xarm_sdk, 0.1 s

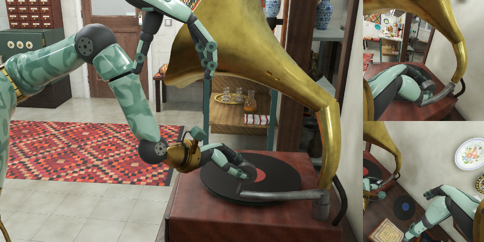R 445 8 490, 0 0 -100, 100 0 0, 81, tips 13 -10 103, 18 89 104, 3 90 105. L 556 195 238, 86 -10 -50, -11 -99 0, 11, tips 13 -26 104, 18 -50 105, 3 -50 106. Camera 532 -468 599, -15 92 -36, 99 15 -1
right.set_servo_cartesian([445.0, 8.4, 489.7, -180.0, 0.1, 90.0])
right.set_gripper_position(850)
right.move_thumb(12.6, -10.3, 103.3)
right.move_index(17.8, 89.0, 104.3)
right.move_middle(3.4, 89.6, 105.3)
left.set_servo_cartesian([556.3, 195.1, 237.8, -179.6, -60.1, -6.8])
left.set_gripper_position(117)
left.move_thumb(12.7, -26.2, 104.4)
left.move_index(18.0, -50.1, 105.4)
left.move_middle(3.5, -49.7, 105.7)

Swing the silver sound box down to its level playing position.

right.set_servo_cartesian([445.0, 8.1, 489.8, -180.0, 0.0, 90.0])
left.set_servo_cartesian([555.9, 194.3, 237.8, -179.6, -60.1, -6.9])
left.set_gripper_position(0)
left.move_thumb(13.6, -40.8, 99.7)
left.move_index(16.9, -38.7, 101.3)
left.move_middle(3.5, -46.1, 103.2)
